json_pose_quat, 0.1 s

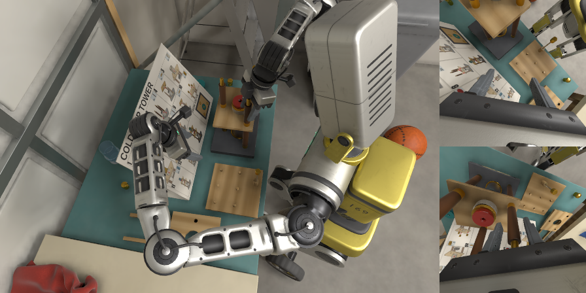R 322 -31 266, 16 22 -96, -80 61 0, 44. L 414 144 227, -25 -39 -88, -84 55 0, 76. Base. Camera 112 405 971, 28 -36 -89, -85 -53 -5
{"right": {"position": [0.322, -0.031, 0.266], "rotation": [0.122, -0.439, 0.888, 0.062], "gripper": 0.044}, "left": {"position": [0.414, 0.144, 0.227], "rotation": [0.211, 0.463, -0.853, 0.115], "gripper": 0.076}, "base": [0.000, 0.000, 0.000]}

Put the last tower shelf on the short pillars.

{"right": {"position": [0.322, -0.031, 0.270], "rotation": [0.121, -0.440, 0.888, 0.062]}, "left": {"position": [0.413, 0.146, 0.225], "rotation": [0.210, 0.459, -0.856, 0.112]}}
